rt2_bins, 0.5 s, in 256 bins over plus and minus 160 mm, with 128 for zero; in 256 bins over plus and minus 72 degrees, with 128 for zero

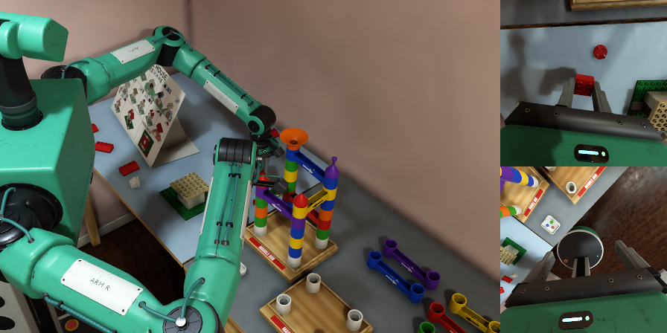R 484 -130 368, 0 0 -100, 0 -100 0, 110. L 591 377 88, 1 0 -100, -93 -38 -1, 30. Base. Camera 436 -921 1234, 7 75 -65, 100 -8 2

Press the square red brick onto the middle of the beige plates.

0 128 128 128 128 128 128 0 41 114 146 128 129 137 209 128 128 128
